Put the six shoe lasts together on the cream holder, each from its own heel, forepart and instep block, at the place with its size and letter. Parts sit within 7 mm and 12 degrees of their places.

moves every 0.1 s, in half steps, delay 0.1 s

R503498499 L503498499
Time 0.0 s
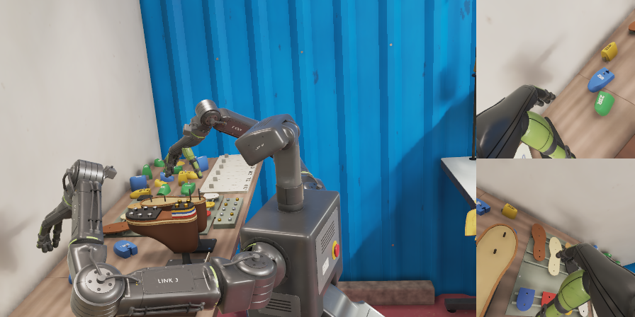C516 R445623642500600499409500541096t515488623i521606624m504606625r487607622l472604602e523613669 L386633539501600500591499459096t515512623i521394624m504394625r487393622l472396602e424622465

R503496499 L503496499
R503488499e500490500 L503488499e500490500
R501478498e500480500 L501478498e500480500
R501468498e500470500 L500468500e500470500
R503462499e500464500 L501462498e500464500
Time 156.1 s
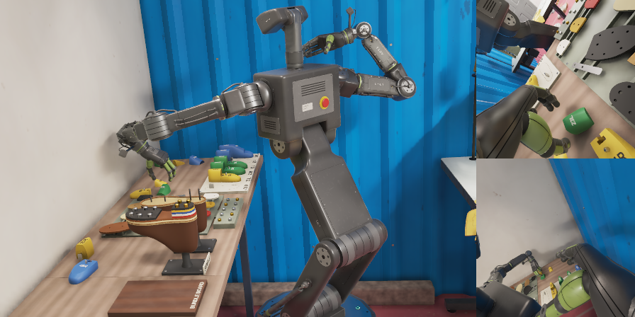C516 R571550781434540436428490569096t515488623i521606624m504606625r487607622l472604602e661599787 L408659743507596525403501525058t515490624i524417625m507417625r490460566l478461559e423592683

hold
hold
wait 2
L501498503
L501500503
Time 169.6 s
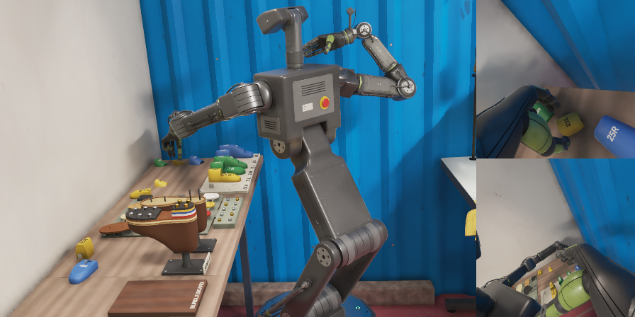C516 R572550781434539436428490569096t515488623i521606624m504606625r487607622l472604602e661599787 L411665836500600499559500419052t515487624i524420626m506419625r490460566l478461559e437606741

L499536497
L499520497
hold
L499498497
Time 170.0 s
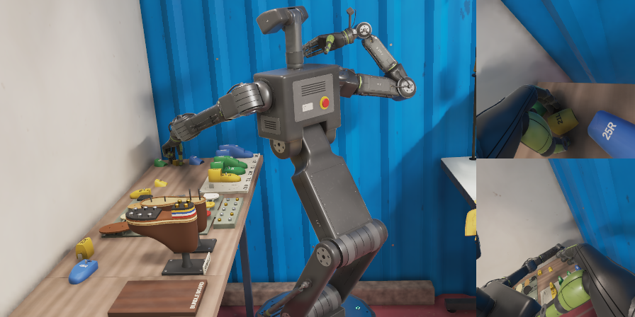C516 R572550781434539436428490569096t515488623i521606624m504606625r487607622l472604602e661599787 L411672836500600500559500419052t515487624i524420626m506420625r490460566l478461559e440609742

hold
Lt500493500i500507500m500507500
Lt500488500i500512500m500512500
Lt500488500i500512500m500512500
Lt500489500i500513500m500512500
Lt500500499i500501500m500501500
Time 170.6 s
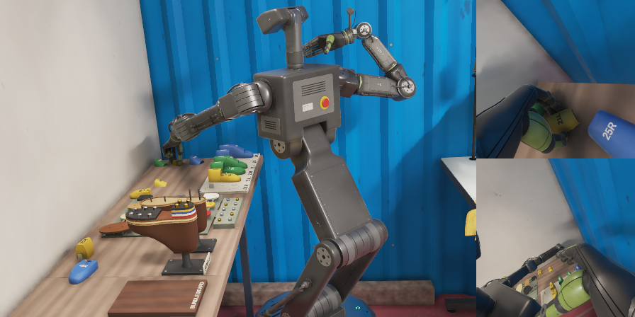C516 R572550781434539436428490569096t515488623i521606624m504606625r487607622l472604602e661599787 L411671836500600500559500419034t515479625i524430626m506429625r490460566l478461559e440609742

Lt501493498i499503498m500502498r500500499
Lt501486496i499504497m500503497r500500497l501500497
Lt501483496i499507498m499506497
Lr500500497
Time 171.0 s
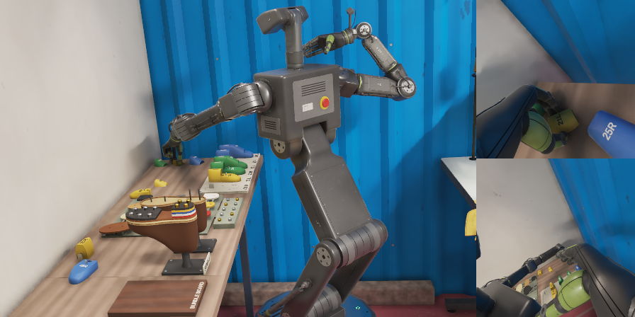C516 R572550782434539436428490569096t515488623i521606624m504606625r487607622l472604602e661599787 L411672836500600499559500419033t515478624i524431625m507431625r490460565l479461559e440609742

Li499508499m500507498r500500497l501500498
Lm500507498l500500498
Lr500500497l500500498
Lr500500497l500500498
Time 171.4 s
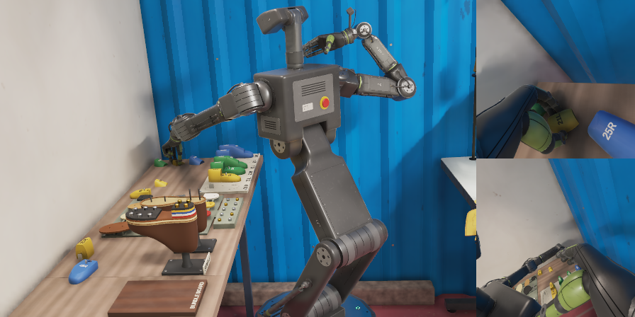C516 R572550781434539436428490569096t515488623i521606624m504606625r487607622l472604602e661599788 L411672836500600500559500419032t515477624i524431626m506430625r490460561l479461555e440609742

L502492496
L502470496i499508498r500499498l500499498
L507444499500502500500
L531432505501510498500
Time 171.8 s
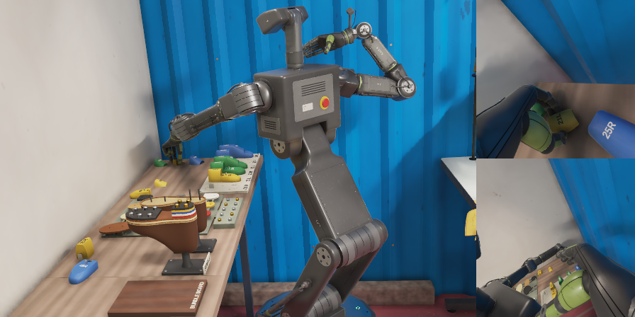C516 R572550782434539436428490569096t515488623i521606624m504606625r487607622l472604602e661599788 L411669835500600499559500419032t515477624i524431626m506431625r491460558l479460553e439608741

L556434508501520498500r499499499l500499499
L578448515500526500500
L590464516500528500500e499488506
L598476518500528500500t502485497r500499499l500499499
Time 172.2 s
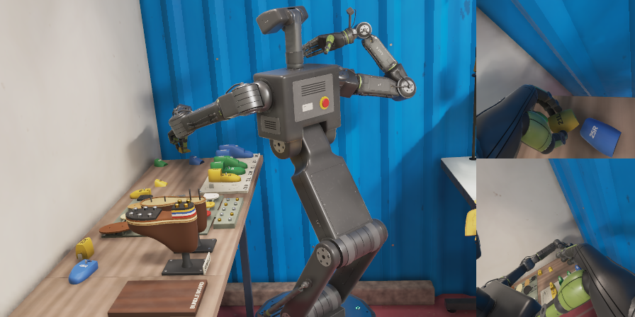C516 R572550781434539436428490569096t515488623i521606624m504606625r487607622l472604602e661599787 L422656838500600500548500412031t515477624i524431625m506431625r490459557l478459552e436605740

L598480518500526500500
L599484516500528500500
L599486516500530500500
L599486516501530498500
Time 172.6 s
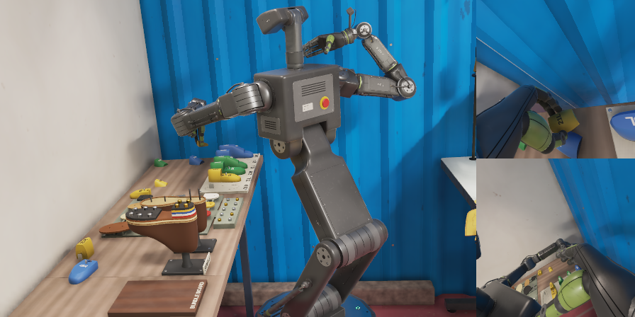C516 R572550782434539436428490569096t515488623i521606624m504606625r487607622l472604602e661599788 L443652842500600500529500404031t515477624i524431625m506431625r490458556l478458551e438604743

L599486516501528498500e522494531
L598484518500526500500
L598486518500524500500
L599492516499526497500
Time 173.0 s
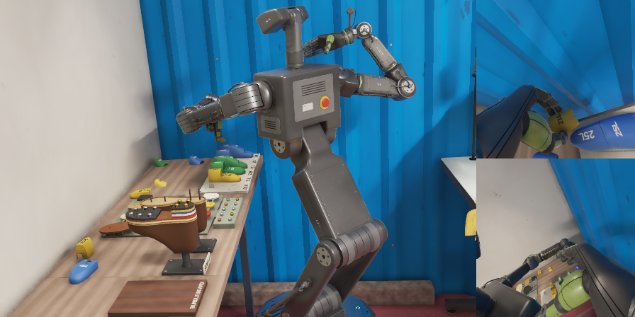C516 R572550781434539436428490569096t515488623i521606624m504606625r487607622l472604602e661599787 L465649847500600500508500400031t515477624i524431625m506431625r490458556l478458551e443603749

L591496515501526498500
L564504510500522500500
L538510505500518500500
L515508501
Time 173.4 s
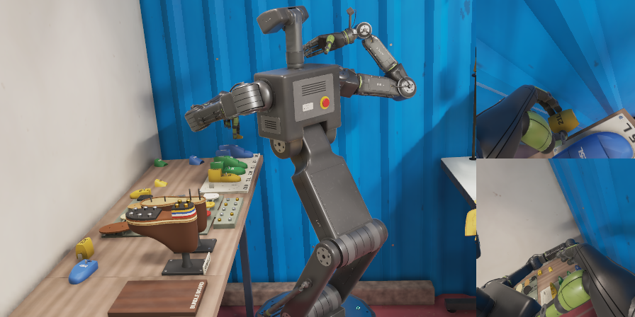C516 R572550782434539436428490569096t515488623i521606624m504606625r487607622l472604602e661599788 L484649850500600499490499401031t515477624i524431625m506431625r490458556l478458551e450604756

hold
hold
hold
B499501500
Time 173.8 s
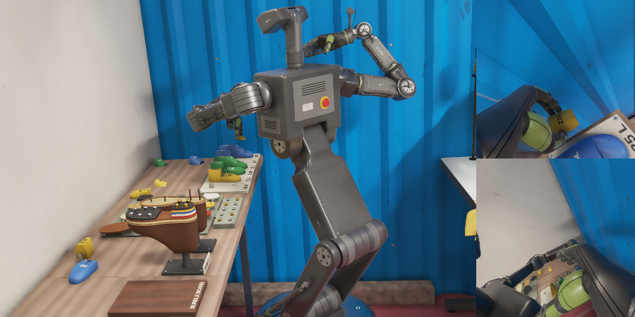C516 R572550781434539436428490569096t515488623i521606624m504606625r487607622l472604602e661599788 L486651851500600500485500401031t515477624i524431625m506431625r490458556l478458551e451605757

B496504500
B490510500
B483517500
B476523501
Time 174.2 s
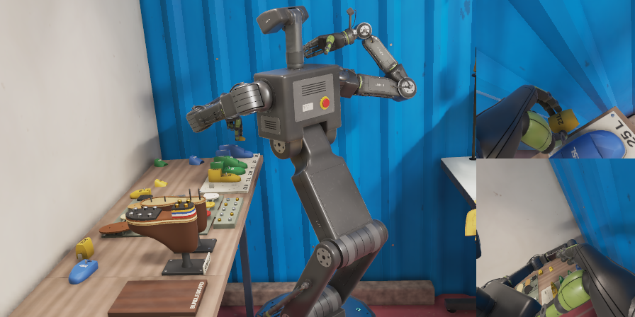C516 R571550779434539436428491569096t515488623i521606624m504606625r487607622l472604602e660599785 L485651848500600499485499401031t515477624i524431625m506431625r490458556l478458551e451605754

B470529501
B465535501
B461540501
B457543501
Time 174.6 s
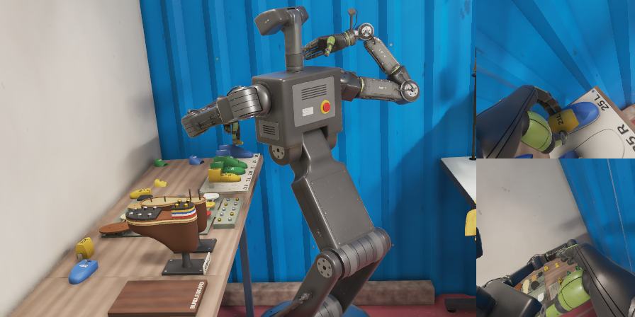C516 R569550758434539436428490568096t515488623i521606624m504606625r487607622l472604602e658599768 L482650827500600500486500401031t515477624i524431625m506431625r490458556l478458551e448605736

B455545501
B453547501
Lt500485497i499508498r500499500 B451549501
B451549501
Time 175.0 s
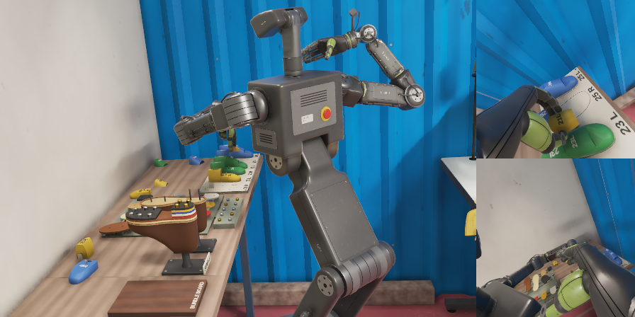C516 R565550731434539436428490568096t515488623i521606624m504606625r487607622l472604602e654599741 L478651799500600500486500401031t515477624i524431625m506431625r490458556l478458551e445605709

B452547501
B454545501
B457542501
B462539501
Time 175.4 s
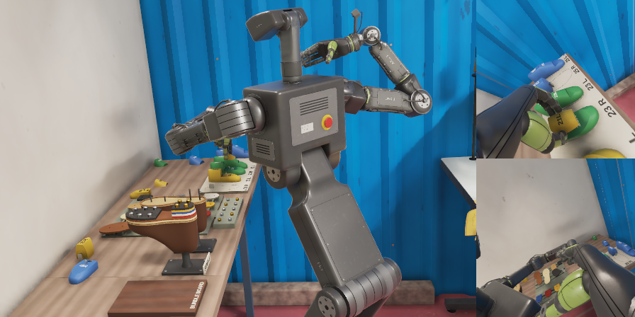C516 R561550701434539436427490568096t515488623i521606624m504606625r487607622l472604602e650599712 L474650770500600500487500401031t514478624i523431625m506431625r490457556l478458551e441605679

B466534501
B471529500
B477523500
B483517500
